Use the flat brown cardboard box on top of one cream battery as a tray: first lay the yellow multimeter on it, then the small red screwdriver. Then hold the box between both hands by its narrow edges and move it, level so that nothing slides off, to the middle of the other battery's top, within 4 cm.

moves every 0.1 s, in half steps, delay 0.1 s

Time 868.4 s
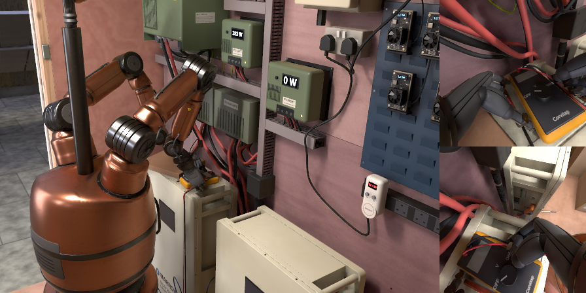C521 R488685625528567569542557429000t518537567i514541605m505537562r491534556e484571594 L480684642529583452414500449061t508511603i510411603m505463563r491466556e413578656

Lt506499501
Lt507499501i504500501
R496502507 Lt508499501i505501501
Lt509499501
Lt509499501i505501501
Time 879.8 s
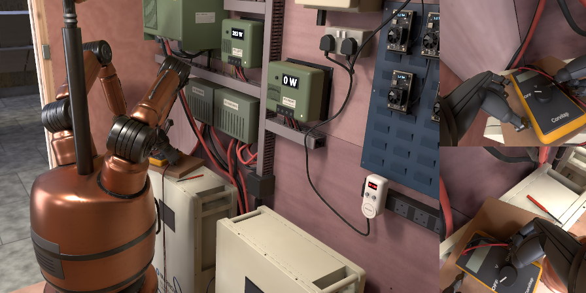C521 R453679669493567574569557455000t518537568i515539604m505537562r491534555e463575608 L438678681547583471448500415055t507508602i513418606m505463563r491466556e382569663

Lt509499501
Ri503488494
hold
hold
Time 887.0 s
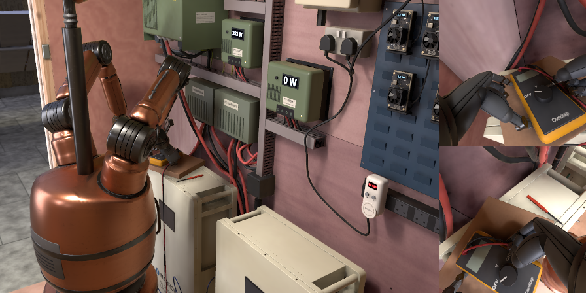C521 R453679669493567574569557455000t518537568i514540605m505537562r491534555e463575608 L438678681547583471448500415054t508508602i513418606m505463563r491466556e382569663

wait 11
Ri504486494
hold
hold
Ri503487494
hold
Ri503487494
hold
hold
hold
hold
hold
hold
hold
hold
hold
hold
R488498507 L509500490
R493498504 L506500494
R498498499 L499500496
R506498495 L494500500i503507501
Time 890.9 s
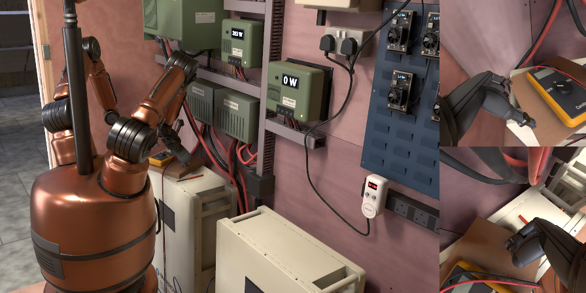C521 R469677659496574567575547453000t518536568i515538604m505537562r491534555e469569602 L425672687549582469447500415060t513510603i513413604m505463563r491466556e370565661

R535500475473496479500 L466500500494500492500
R530506478475496480500 L465502498494500492500
R521516485482496484500 L466502496496500493500
R511528491488498490500 L466502496496500493500
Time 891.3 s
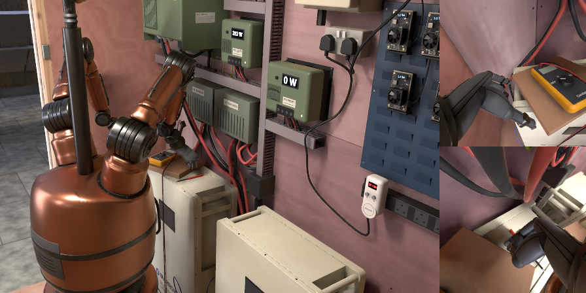C521 R475679654505585553582527449000t518536568i515538604m505537562r491534555e467571604 L417672687554578467447500415060t513511603i513412604m505463563r491466556e365567662

R500530500 L465502498494500492500
R488526507 L467502498494500492500
R480514511 L471502498496500493500
R477504514 L478500497497500495500
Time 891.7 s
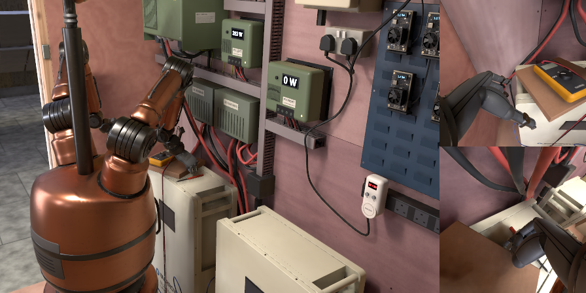C521 R473684656507586551582524448000t518536568i515539604m505537562r491534555e465575608 L410673686558573464447500415060t513511603i513412604m505463563r491466556e360569663

R480500511 L486500498
R484498510i500502501
R495496503
R506492494501502498500
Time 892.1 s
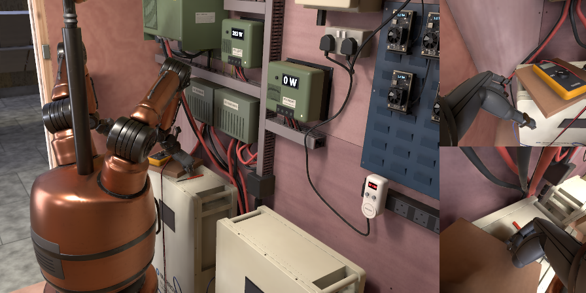C521 R471684657507586551582524448000t518537568i514541605m505537562r491534555e463576609 L409673686559572463447500415060t513511603i513412604m505463563r491466556e359569663

R514484481500508494500
R515478471498512491500i500499500
R509474463498520487500
R506470460498526480500
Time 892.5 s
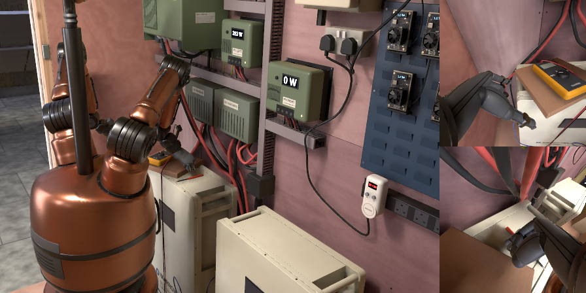C521 R474679651517585549578519440000t518537567i515540605m505537562r491534555e462573607 L409673686559572463447500415060t513511603i513412604m505463563r491466556e359569663

R503470457496528478500
R503472457496528480500
R502474459498528480500
R503476463498526480500
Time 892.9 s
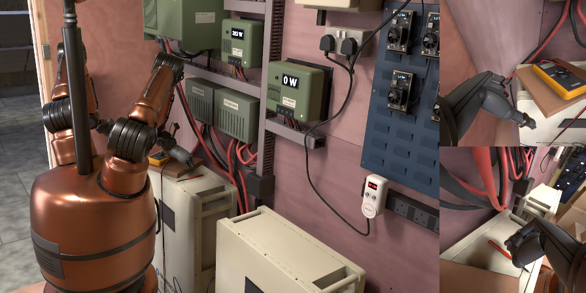C521 R475673642540582541566506425000t518537567i515539604m505537562r491534555e457571608 L409673686559572463447500415060t513511603i513412604m505463563r491466556e359569663

R502482471496520484500
R501488482498512491500
R500494492499506496500
hold
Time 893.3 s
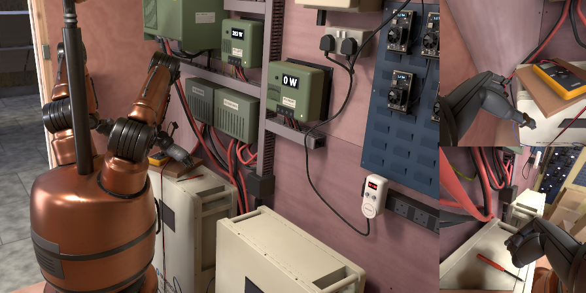C521 R476670637550579535558500418000t518537567i515539604m505537562r491534555e454571609 L409673686559572463447500415060t513511603i513412604m505463563r491466556e359569663

R500500500
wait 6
Ri500502501
Rt499500509i498511503
Rt498490528i498527504
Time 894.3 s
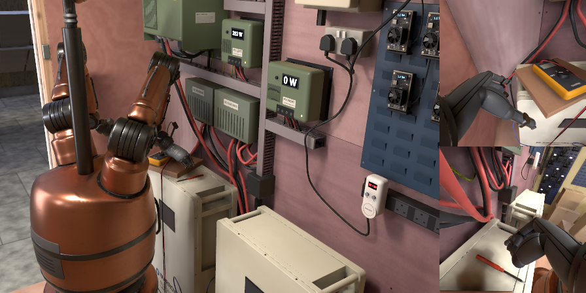C521 R476670637551579535558500418000t518537570i514543606m505537562r491534555e454571609 L409673686559572463447500415060t513511603i513412604m505463563r491466556e359569663

Rt496468535i498540500
Rt496458525i500537496
Rt497464509
Rt499479500
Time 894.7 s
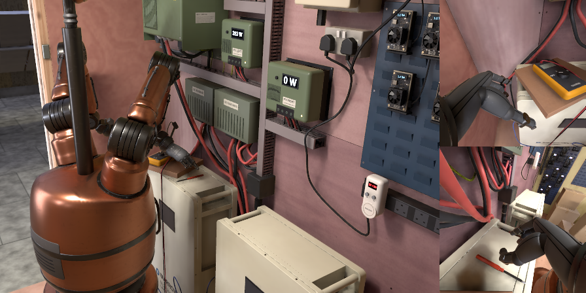C521 R476670637551579535558500418043t513504605i513583605m505537562r491534555e454571609 L409673686559572463447500415060t513511603i513412604m505463563r491466556e359569663

hold
hold
hold
hold
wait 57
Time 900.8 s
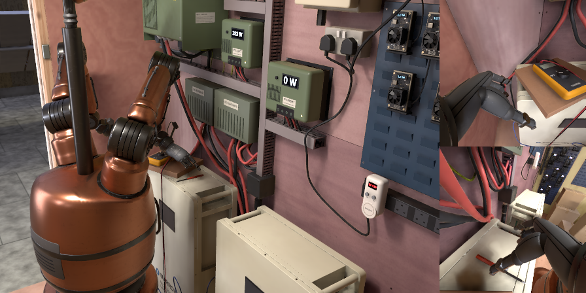C521 R476670637551579535558500418060t513490603i513589603m505537562r491534555e454571609 L409673686559572463447500415060t513511603i513412604m505463563r491466556e359569663

hold
hold
R500500500t500504501i500497501
R500504500499500502500t500509499i499487496
R501508502499500504500t500512494i500482488
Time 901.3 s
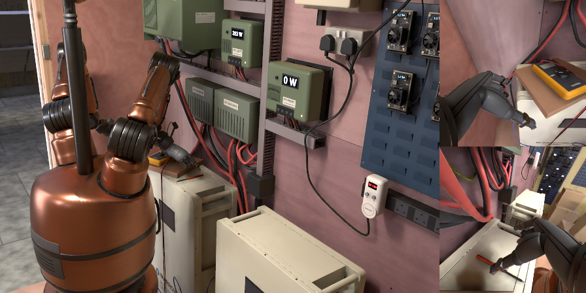C521 R476671637550579535558500418048t513497604i512578602m505537562r491534555e455571609 L409673686559572463447500415060t513511603i513412604m505463563r491466556e359569663

R501510504497500503500t500513488i500486487
R501512504497500503500t500511488i501490492
R499512502496500505500t500512492i501490498
R499512502t500511496i501488500
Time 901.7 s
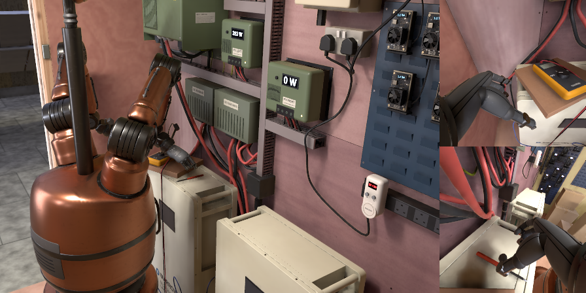C521 R476673638548581533558500418027t513510592i513564592m505537562r491534555e456573610 L409673686559572463447500415060t513511603i513412604m505463563r491466556e359569663

R501512504499500504500t501509499i501495500
R501512504496500505500t501509500i500495500
R501512504496500505500t500502499i501495498m500500499r500500499
R501512502497500503500t500498500i500498500m500499500r501500500
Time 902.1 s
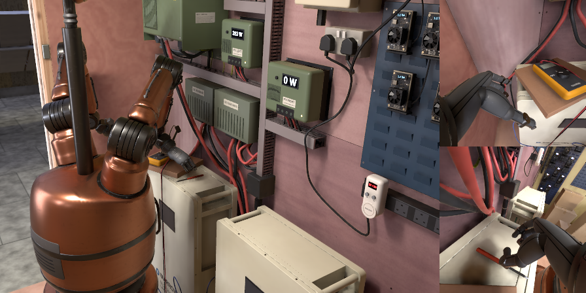C521 R476676639545584531558500418013t514521591i514556591m505537562r491534555e457575610 L409673686559572463447500415060t513511603i513412604m505463563r491466556e359569663

R501512502497500503500t500501500m500500501
R501512504498500506500m500500501r500500501
R501512504498500506500t500503499i500498499
R499512504497500503500t501510496i502489495m500500498r500500498
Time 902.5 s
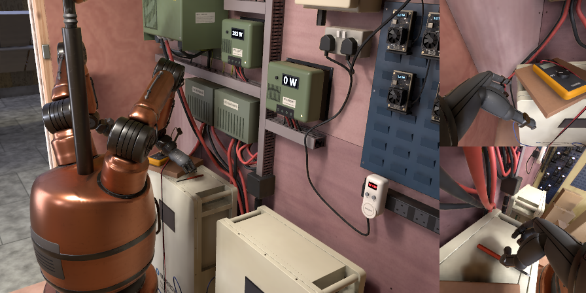C521 R476679640542586530557500418011t514522591i514556591m505536563r492534556e458577611 L409673686559572463447500415060t513511603i513412604m505463563r491466556e359569663

R499514504497500503500t501501500i500501500m500500499r500499500
R503514505496500505500t500499501i499503502
R504516507496500505500m500500501r500500501
R503520509496500507500
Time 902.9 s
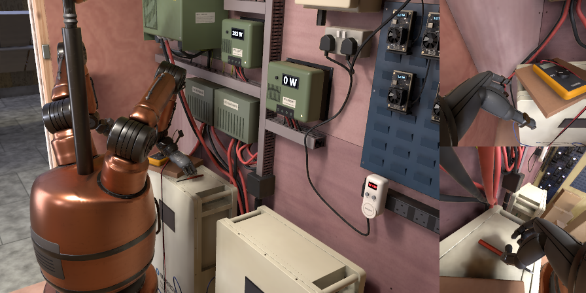C521 R476683641539588527557500418009t514524590i514555592m505536562r492533556e459581612 L409673686559572463447500415060t513511603i513412604m505463563r491466556e359569663

R502522513496500507500i500501500
R503522511496500505500
R503522509496500505500
R500518506
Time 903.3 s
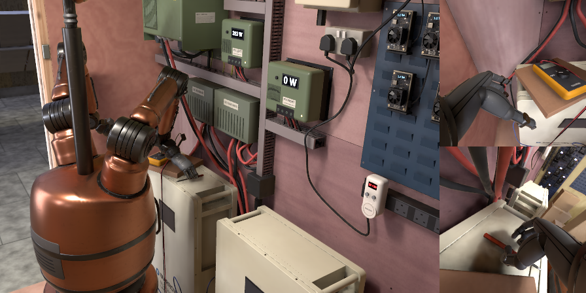C521 R477688644535591524557500418010t514523591i514556592m505536562r492534556e461586614 L409673686559572463447500415060t513511603i513412604m505463563r491466556e359569663

R499516504
R499512502
R500506500
hold
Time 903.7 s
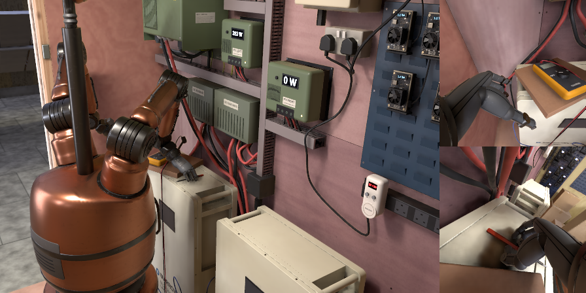C521 R476690644535591524557500418010t514523590i515556591m505536562r492534556e461588614 L409673686559572463447500415060t513511603i513412604m505463563r491466556e359569663

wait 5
Rt500499501
hold
hold
hold
hold
Rt500504501i500496500
Ri500495500
Rt500504500
Ri501495500
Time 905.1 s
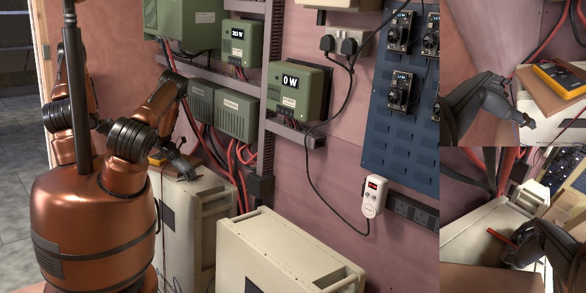C521 R476690644535591524557500418005t515526590i515552592m505536562r492534556e461588614 L409673686559572463447500415060t513511603i513412604m505463563r491466556e359569663

Ri500495500
Rt499502500
Rt499497500i500495500
Rt499499500i500499500
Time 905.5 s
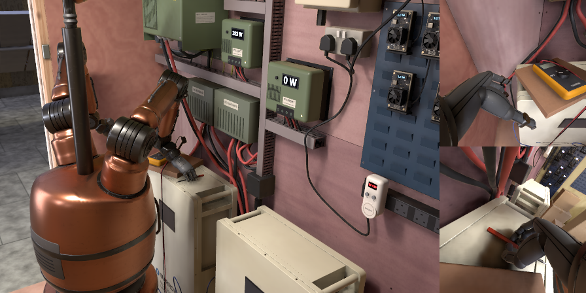C521 R476690644535591524557500418001t515527590i515547592m505536562r492534556e461588614 L409673686559572463447500415060t513511603i513412604m505463563r491466556e359569663

Rt500502499i501498499m500500499r500500499
Rt500505498i500497498m500500497r500500497
Rt500505498
Rt500504499i500497499m500500497r500500497
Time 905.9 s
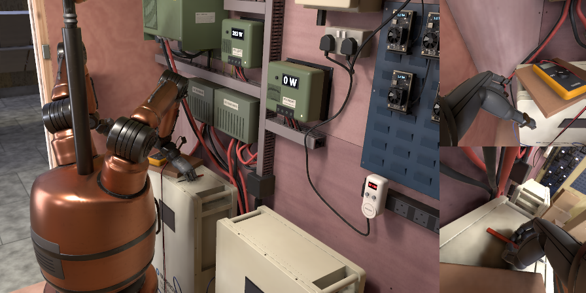C521 R476690644535591524557500418000t515528589i516546591m505536560r492534553e461588614 L409673686559572463447500415060t513511603i513412604m505463563r491466556e359569663

R500502500m500500497
Rr500500498
Rm500500498r500501498
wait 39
R500500500
R500496500
